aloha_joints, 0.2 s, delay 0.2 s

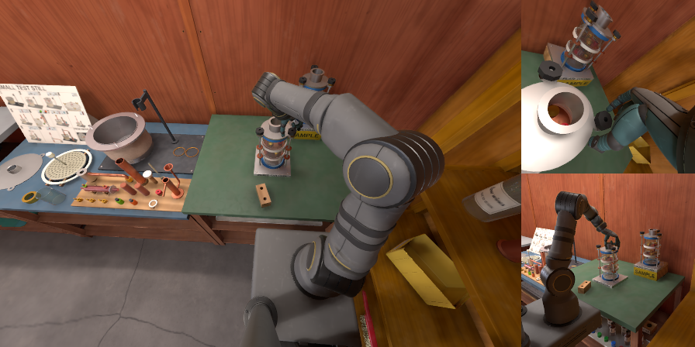R joints 15 15 47 97 -49 80 103, 472 83 232, 0 -1 -100, 50 -87 1, 34, tips 13 7 104, 13 72 105, 5 36 62. Torso joints 508. Base. Camera 9 163 666, 54 3 -84, 6 -100 0
[0.267, 0.253, 0.826, 1.691, -0.855, 1.389, 1.803, 0.43, 0.013, 0.007, 0.104, 0.013, 0.072, 0.105, 0.005, 0.036, 0.062, 0.508, 0.000, 0.000, 0.000]

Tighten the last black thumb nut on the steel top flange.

[0.264, 0.247, 0.830, 1.693, -0.843, 1.388, 1.809, 0.43, 0.013, 0.006, 0.104, 0.013, 0.072, 0.105, 0.005, 0.036, 0.061, 0.508, 0.000, 0.000, 0.000]
